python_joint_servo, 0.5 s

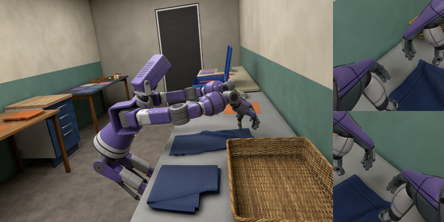R joints 132 18 -87 53 -96 61 -156, 739 -61 93, -5 11 -99, 97 25 -2, 55, tips 15 12 125, 21 82 125, 4 82 125, -13 83 121. L joints 127 18 -74 53 73 -67 22, 739 68 96, -5 -10 -99, -97 26 2, 56, tips 15 -11 124, 21 -82 125, 4 -83 125, -13 -82 122. Torso joints 255. Base. Camera 612 -1372 608, -23 93 -28, 97 21 -12
right.servo_j([2.303, 0.316, -1.512, 0.920, -1.683, 1.070, -2.726])
right.gripper.move(0.055)
right.move_thumb(0.015, 0.012, 0.125)
right.move_index(0.021, 0.082, 0.125)
right.move_middle(0.004, 0.082, 0.125)
right.move_ring(-0.013, 0.083, 0.121)
left.servo_j([2.210, 0.316, -1.285, 0.929, 1.280, -1.170, 0.383])
left.gripper.move(0.056)
left.move_thumb(0.015, -0.011, 0.124)
left.move_index(0.021, -0.082, 0.125)
left.move_middle(0.004, -0.083, 0.125)
left.move_ring(-0.013, -0.082, 0.122)
torso.move(0.255)
base.move(0.000, 0.000, 0.000)

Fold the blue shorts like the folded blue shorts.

right.servo_j([2.212, 0.281, -1.528, 0.852, -1.710, 0.975, -2.756])
right.gripper.move(0.056)
right.move_thumb(0.015, 0.011, 0.125)
left.servo_j([2.117, 0.295, -1.286, 0.875, 1.240, -1.076, 0.348])
left.move_thumb(0.015, -0.012, 0.124)
left.move_index(0.021, -0.083, 0.125)
left.move_ring(-0.013, -0.083, 0.122)
